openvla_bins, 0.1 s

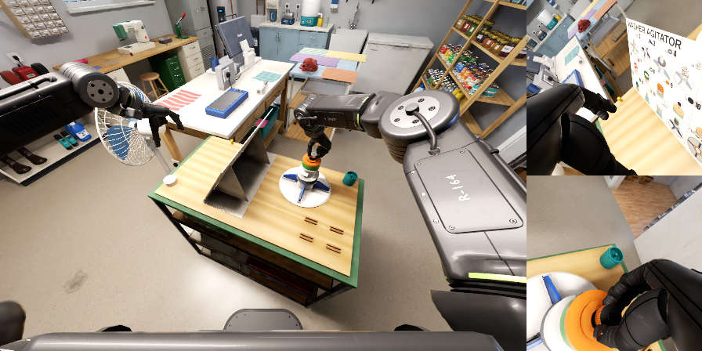R 197 -82 681, -18 67 72, 98 4 21, 19, tips 14 23 104, 20 54 104, 5 54 104, -8 33 49, -17 33 45. L -282 -123 528, 1 65 76, -42 69 -59, 80, tips 12 7 104, 20 -86 105, 6 -85 105, -8 -34 55, -18 -33 50. Base. Head 0 49. Camera 669, 0 -66 -75

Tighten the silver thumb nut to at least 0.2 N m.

128 128 128 128 129 129 13 128 128 128 128 128 128 128 128 128 128 128 128 128 128 128 128 128 128 128 128 128 253 128 128 128 128 128 128 128 128 128 128 128 128 128 128 128 128 128 128 128 128
